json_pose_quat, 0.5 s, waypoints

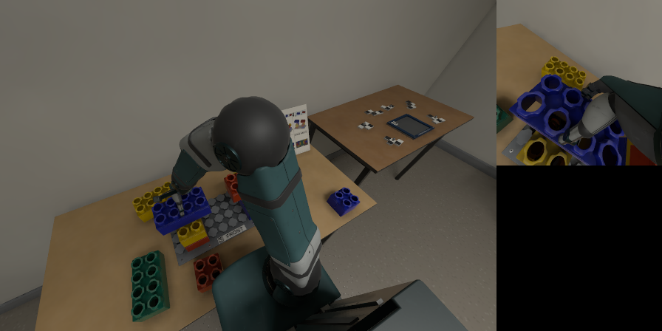R 446 244 219, -22 20 -96, 97 11 -20, 83, tips 15 -2 125, 21 96 126, 4 97 126. Base. Camera 11 141 856, 60 -27 -75, -41 -91 0
{"arm": {"position": [0.446, 0.244, 0.219], "rotation": [0.149, -0.667, -0.730, -0.001], "gripper": 0.083, "thumb": [0.015, -0.002, 0.125], "index": [0.021, 0.096, 0.126], "middle": [0.004, 0.097, 0.126]}, "base": [0.000, 0.000, 0.000]}

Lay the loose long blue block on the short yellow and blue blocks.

{"arm": {"position": [0.447, 0.243, 0.208], "rotation": [0.148, -0.668, -0.730, 0.004], "gripper": 0.070, "index": [0.021, 0.095, 0.126], "middle": [0.003, 0.096, 0.125]}, "base": [0.000, 0.000, 0.001]}
